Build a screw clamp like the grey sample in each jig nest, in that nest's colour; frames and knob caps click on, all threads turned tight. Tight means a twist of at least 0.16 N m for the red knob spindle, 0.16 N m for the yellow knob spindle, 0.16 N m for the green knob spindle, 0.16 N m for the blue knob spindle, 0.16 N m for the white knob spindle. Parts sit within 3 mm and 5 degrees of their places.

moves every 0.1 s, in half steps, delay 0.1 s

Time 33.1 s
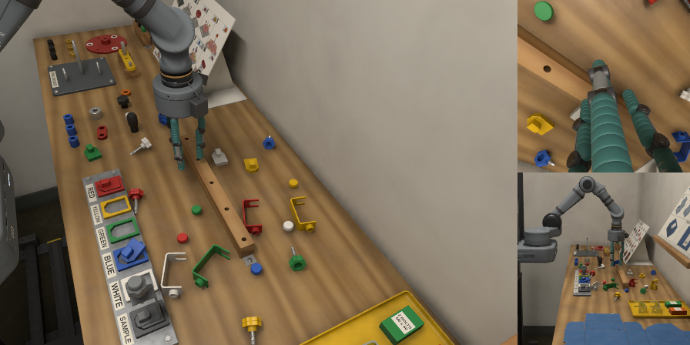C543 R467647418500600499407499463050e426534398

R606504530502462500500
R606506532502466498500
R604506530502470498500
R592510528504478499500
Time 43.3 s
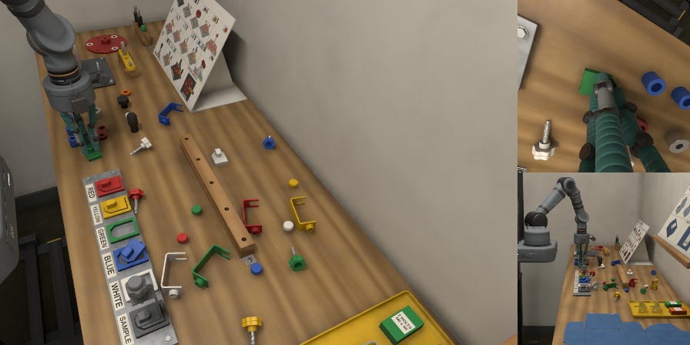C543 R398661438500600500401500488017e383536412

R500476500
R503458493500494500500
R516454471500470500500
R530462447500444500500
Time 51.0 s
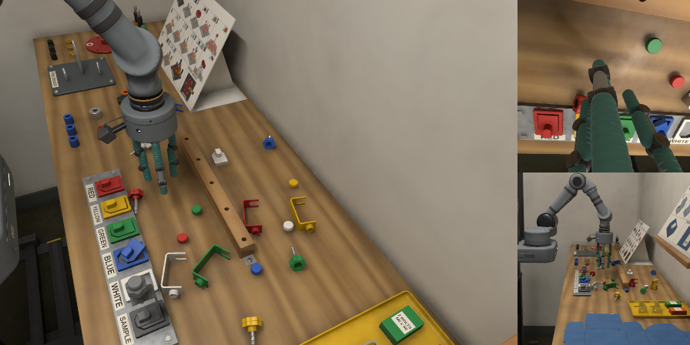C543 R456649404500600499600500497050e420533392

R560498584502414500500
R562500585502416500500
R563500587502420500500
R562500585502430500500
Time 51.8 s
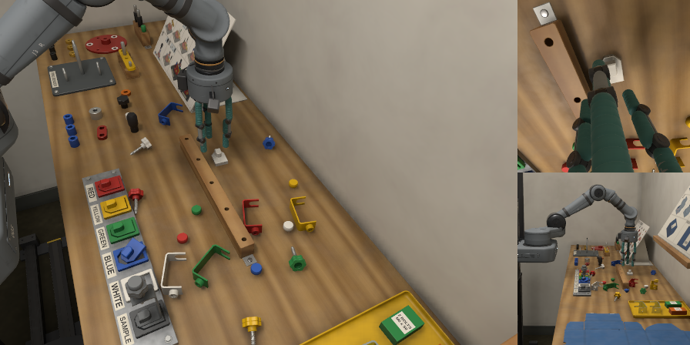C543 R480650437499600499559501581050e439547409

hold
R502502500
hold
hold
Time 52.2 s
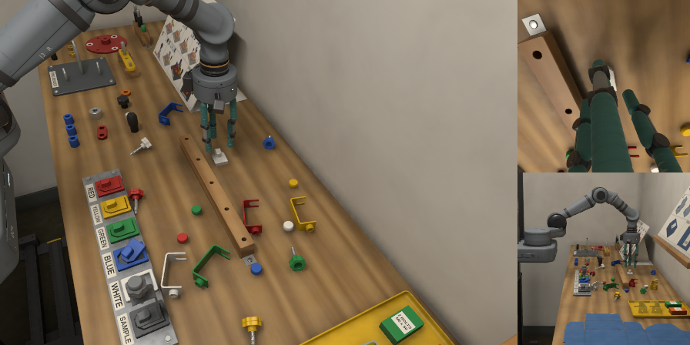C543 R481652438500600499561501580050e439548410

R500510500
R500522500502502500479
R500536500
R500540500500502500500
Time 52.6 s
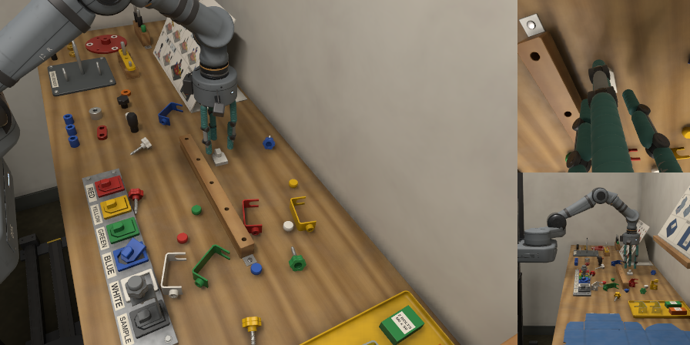C543 R481655439500600500561500579046e440550410

R500530500e501524506
R500514500500500500465
R500504500
hold
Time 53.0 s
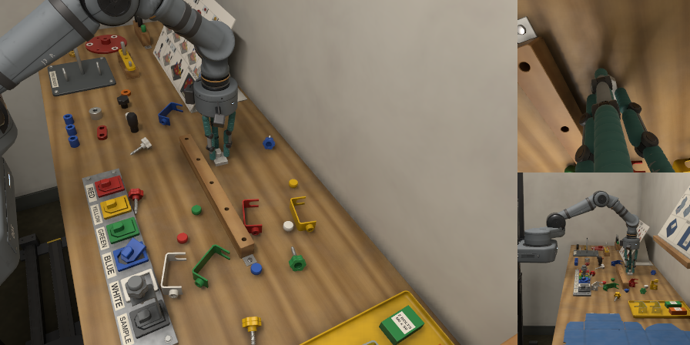C543 R481661439500600500562500579025e441554411

hold
hold
hold
hold
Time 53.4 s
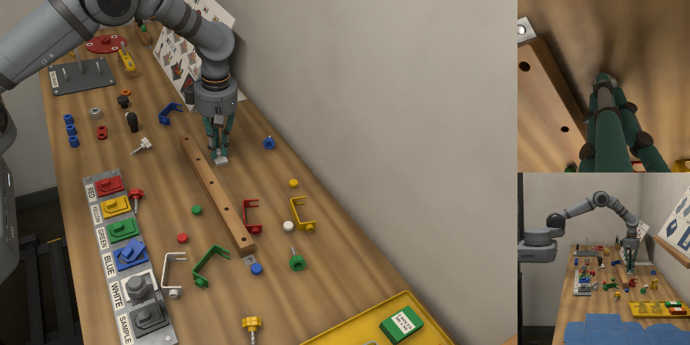C543 R481661438500600500562500579017e441554411

hold
R500498500
R500480500
R500456500500502500500
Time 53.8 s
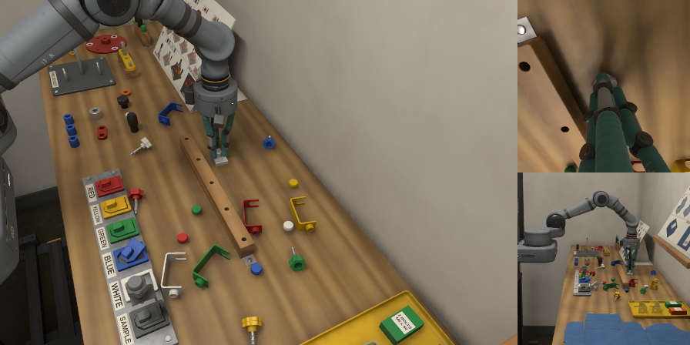C543 R481661438500600500562500579017e441553411

R497436496500514500500
R496432490500534500500
R494452477500564500500
R490478465500590502500
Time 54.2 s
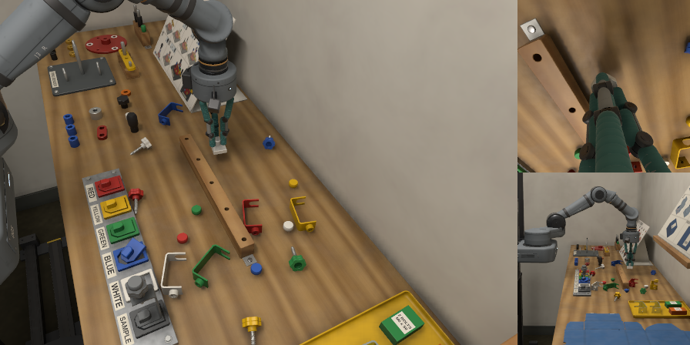C543 R481649438501600501571499571017e437546408

R485492456500602502500
R484496452498606500500
R484498448498606500500e476490476
R483498444498604500500e475492474
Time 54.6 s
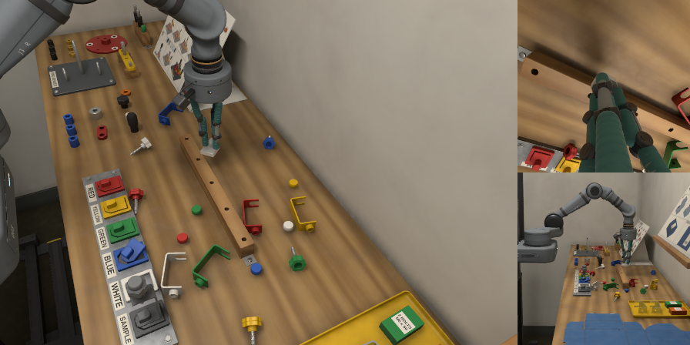C543 R478645429500600501600500506017e433542403

R480500440500604502500e477490467
R480500440500604500500
R482500438498602500500
R480500438498602502500
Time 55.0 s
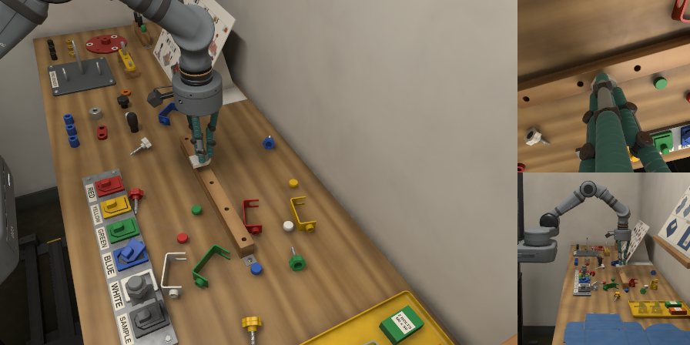C543 R474645416501600501575500434017e428540396

R480502436500604502500
R479502434500602500500
R479500431498602500500
R479500431498600500500
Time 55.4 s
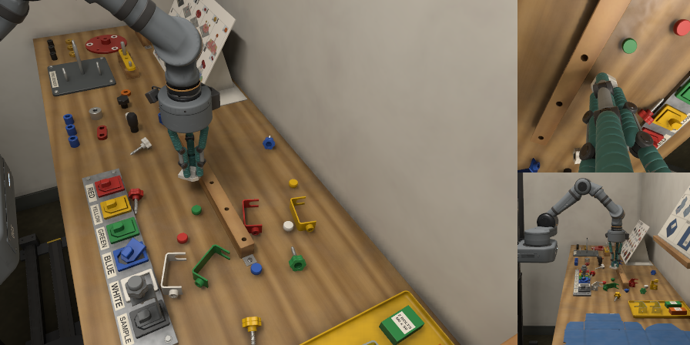C543 R469645401501600501499501400017e423535387

R478502429500600500500e480494461
R476504427500600502500
R476502425498600502500
R478502425498598500500
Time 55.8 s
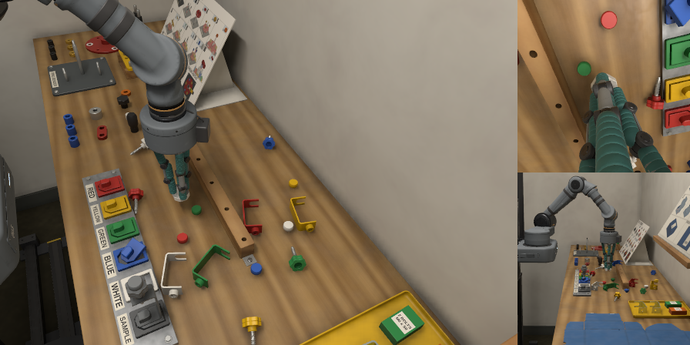C543 R465646387500600501438501422017e420534380

R477504423498596500500
R475504419498596500500
R474504415500596502500
R474504413500594502500
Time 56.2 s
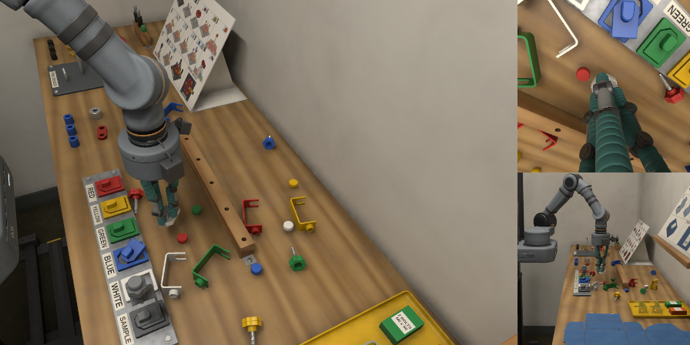C543 R460647370501600500401501483017e417531371

R472506411498586502500
R471510409498578500500
R472516415498552500500e511496458
R476522429498522500500e524498462
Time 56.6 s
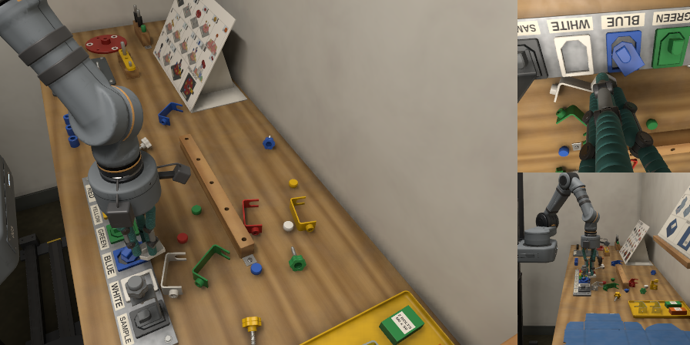C543 R454648351501600501412500547017e416529361

R489528457e528504473
R497526484498496502500
R498516498
hold
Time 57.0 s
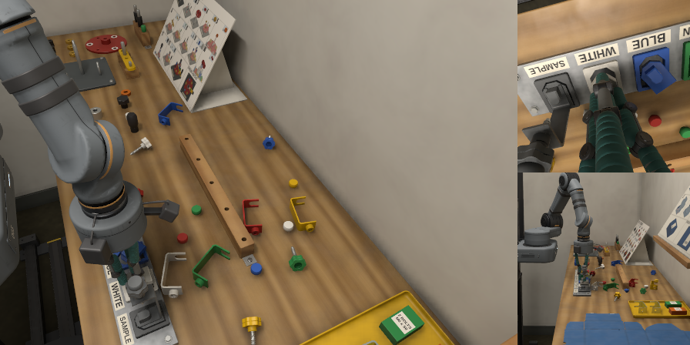C543 R450654341500600500416499555017e422530355

hold
hold
R500502502
R500508502500502500500
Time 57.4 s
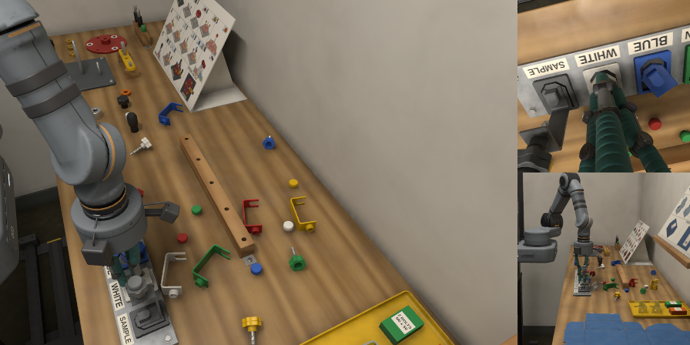C543 R450654341500600500416500554017e422530355

R500510502
R500512500
R500512500
R500510500
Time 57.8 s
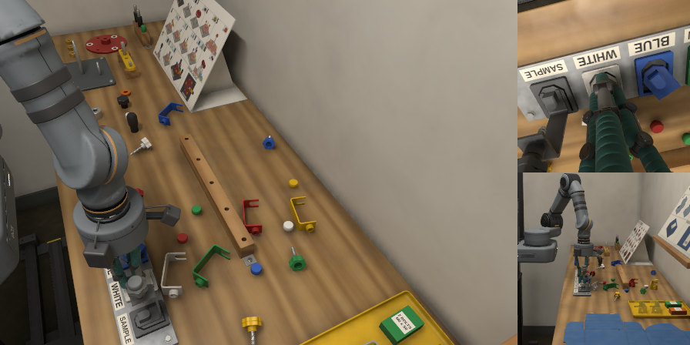C543 R450657341500600500417500555017e423532354

R500510500
R500510500
R500508500
R500500500
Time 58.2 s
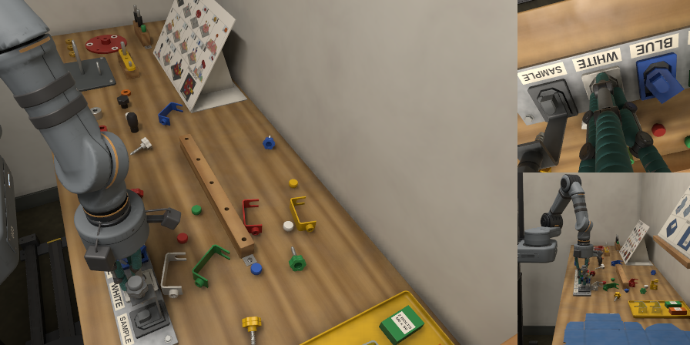C543 R450658341500600500417500555017e424533354

hold
hold
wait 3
R500500500500500500512
hold
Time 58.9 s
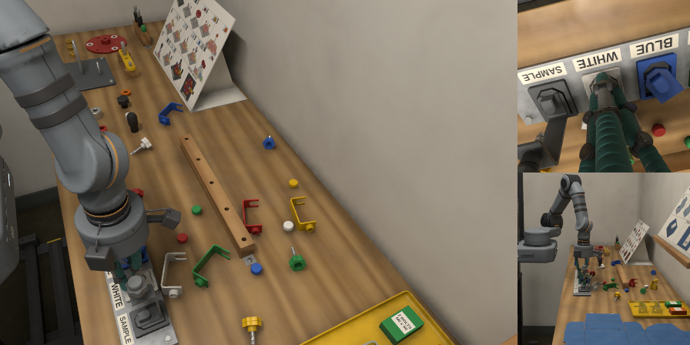C543 R450658341500600500417500555017e424533354

hold
hold
R500496500
R498476502502496500500
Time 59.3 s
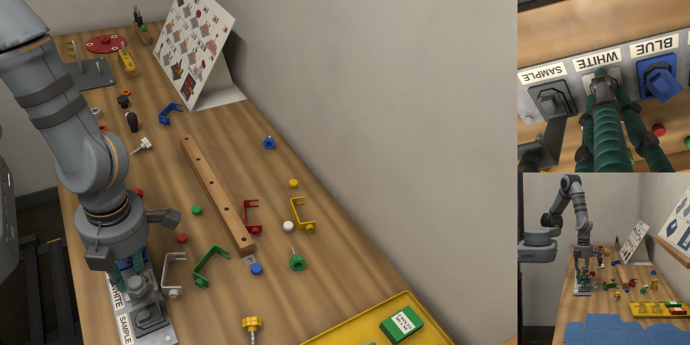C543 R450658341500600500417500555029e424533354

R497458507506486497496
R489458518515466494500
R480466529525448490500
R474474541528442485500
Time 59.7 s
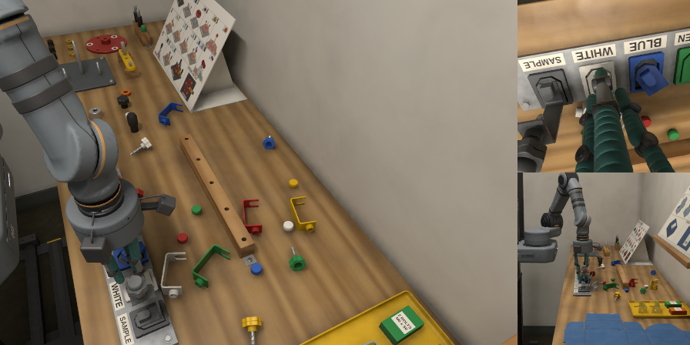C543 R448650344502600508408499539025e416528354

R471482547528442483500e471488486
R474494543522454484500e492494485
R486510529511478492500e506502489
R494514515504494499500
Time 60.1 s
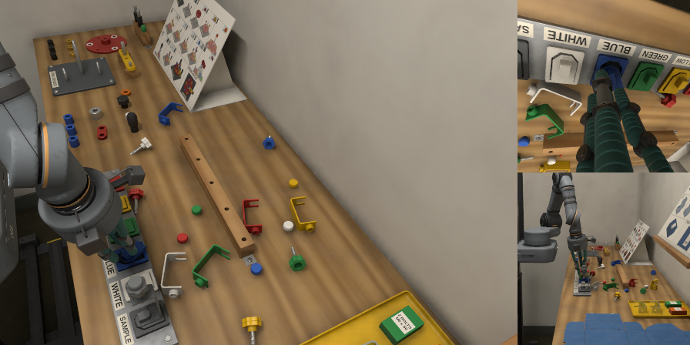C543 R443647352507597525400506507025e412526352

R497508507
hold
hold
R502510502
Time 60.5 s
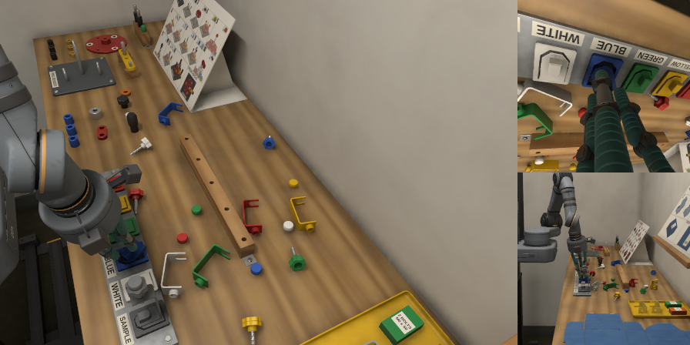C543 R443649354507596527400506504025e413527351

R501522506
R502534510e529516489
R502540510
R503530508
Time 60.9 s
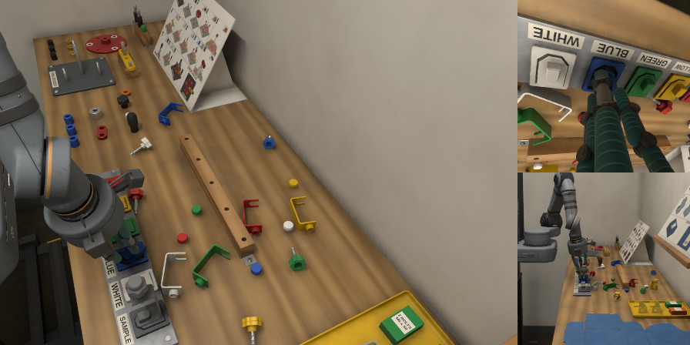C543 R443655355507596527400506504025e419531349

R501514504500500500475
hold
hold
hold
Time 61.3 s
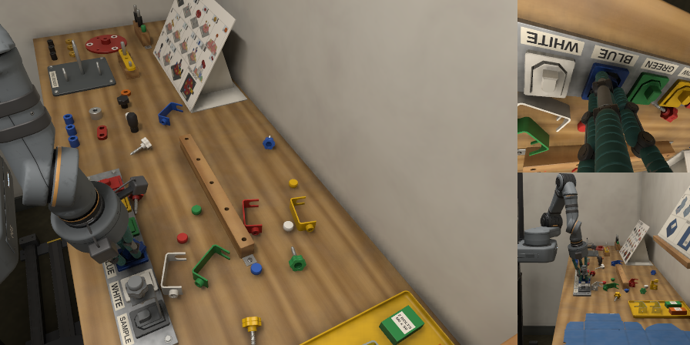C543 R443657356506596527400506504018e420532349

hold
hold
hold
hold
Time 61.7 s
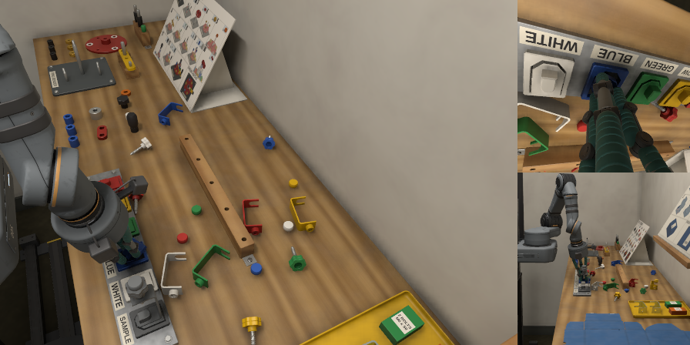C543 R443657356507596527400506504017e420532349

R500500500498502500500
R500488500496508503500
R500476500493516505500
R498476500485532510500
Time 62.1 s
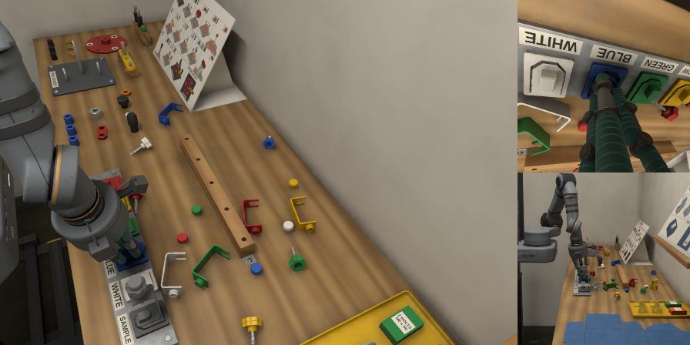C543 R443656356507596526400505507017e419531350

R496482501478546516500
R496488503476550514500
R498492502480546511500
R496494503481542509500
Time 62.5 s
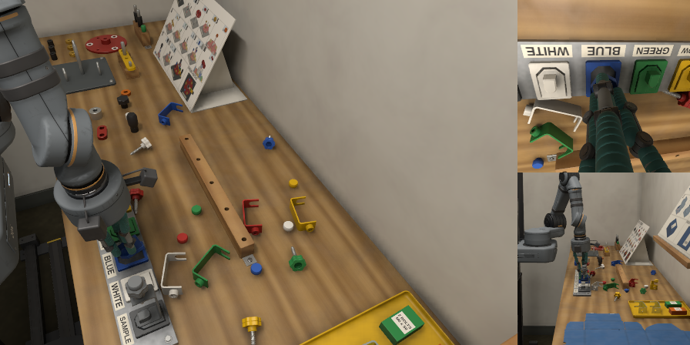C543 R443652356503600508408500539017e421523361

R496502503487530506500e500504524
R496514503
R498516500
hold
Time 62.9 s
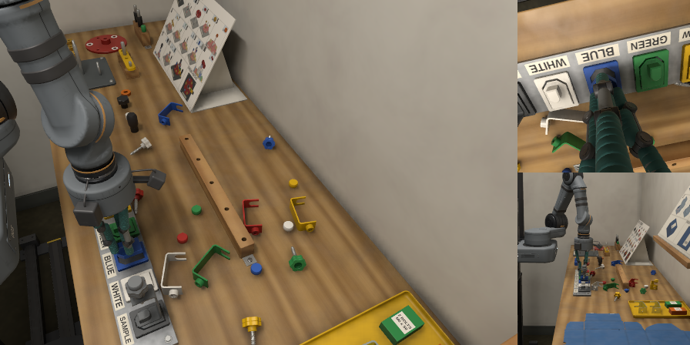C543 R442653357500600500416500554017e422524364

R500502500
hold
hold
hold
